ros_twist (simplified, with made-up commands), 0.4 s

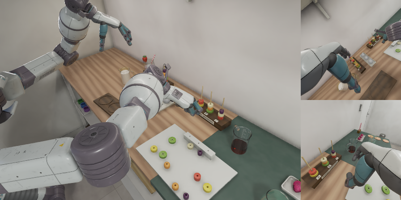R 925 -60 136, 35 16 -92, 45 -89 2, 32, tips 24 21 137, 24 93 136, 9 55 93. L 689 274 398, 0 0 -100, -100 0 0, 119, tips 21 14 152, 30 -130 154, 6 -130 154. Base. Camera 584 -700 756, 19 78 -60, 94 -32 -11

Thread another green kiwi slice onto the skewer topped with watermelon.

right_twist: {linear: {x: -0.130, y: -0.043, z: -0.077}, angular: {x: -0.05, y: 0.08, z: 0.21}}
right_gripper: {position: 0.028}
right_thumb: {thumb_x: 0.000, thumb_y: 0.006, thumb_z: -0.002}
right_index: {index_x: 0.000, index_y: -0.007, index_z: -0.002}
right_middle: {middle_x: 0.000, middle_y: 0.000, middle_z: 0.000}
left_twist: {linear: {x: 0.000, y: 0.000, z: 0.000}, angular: {x: 0.00, y: 0.00, z: 0.00}}
left_gripper: {position: 0.119}
left_thumb: {thumb_x: 0.000, thumb_y: 0.000, thumb_z: 0.000}
left_index: {index_x: 0.000, index_y: 0.000, index_z: 0.000}
left_middle: {middle_x: 0.000, middle_y: 0.000, middle_z: 0.000}
cmd_vel: {linear: {x: 0.000, y: 0.000}, angular: {z: 0.000}}
